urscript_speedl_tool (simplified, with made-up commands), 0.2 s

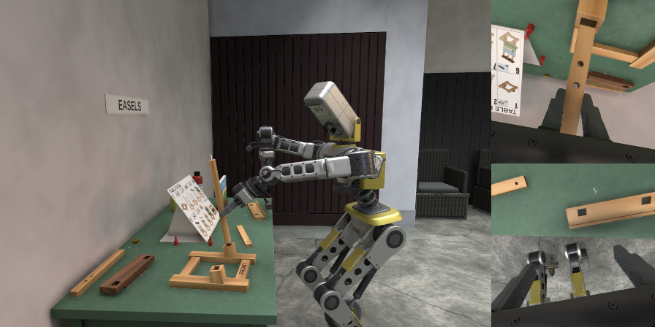R 98 285 1573, 0 100 0, -19 0 98, 110. L -78 331 1106, -75 64 12, -16 0 -99, 23. Base. Camera 1198, 0 14 99, 100 1 0

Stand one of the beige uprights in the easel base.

right: speedl(in_tool([0.000, 0.000, 0.000, 0.00, 0.00, 0.00]), a=5)
right: rq_move(0)
left: speedl(in_tool([0.032, 0.000, 0.017, 0.00, 0.00, 0.00]), a=5)
left: rq_move(224)
set_base([0.000, 0.000, 0.00])
